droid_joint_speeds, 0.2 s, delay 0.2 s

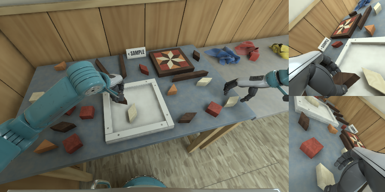R joints 58 71 -61 79 112 -56 -58, 494 -427 53, 0 0 -100, 62 78 0, 56, tips 15 11 124, 21 82 125, 4 82 125. L joints 47 29 -48 124 27 -96 47, 463 108 103, 0 0 -100, -98 22 0, 32, tips 15 -22 124, 21 -69 125, 4 -69 125. Torso joints 311. Base. Camera 141 0 518, 61 0 -80, 0 -100 0

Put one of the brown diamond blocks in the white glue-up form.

[0.00, 0.00, 0.00, 0.00, 0.00, 0.00, 0.01, 0.42, 0.000, 0.000, 0.000, 0.000, 0.000, 0.000, 0.000, 0.000, 0.000, 0.03, -0.30, -0.26, -0.13, -0.01, 0.17, -0.21, 0.83, 0.000, 0.000, 0.000, 0.000, 0.000, 0.000, 0.000, 0.000, 0.000, 0.000, 0.000, 0.000, 0.00]
